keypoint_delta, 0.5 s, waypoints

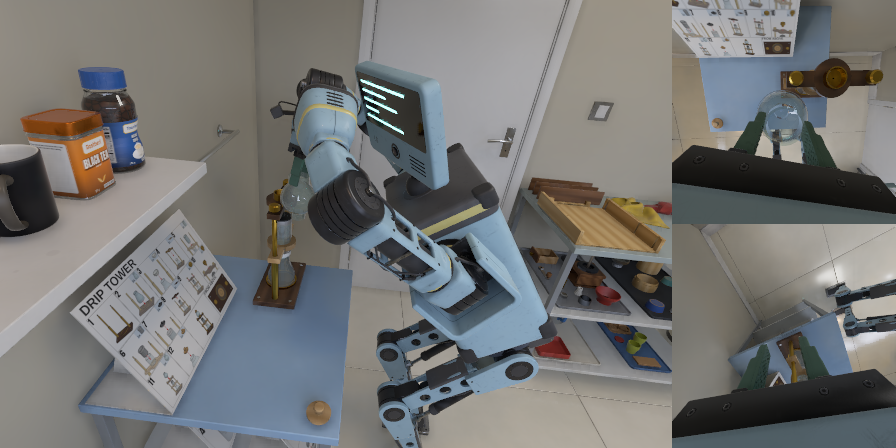R -60 402 1176, 0 100 1, 95 0 -30, 41. L -62 329 822, -21 97 7, 33 0 94, 50. Base. Camera 754, 4 48 88, 100 -7 0

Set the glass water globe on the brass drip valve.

R500500500 L460461600493499487503499516
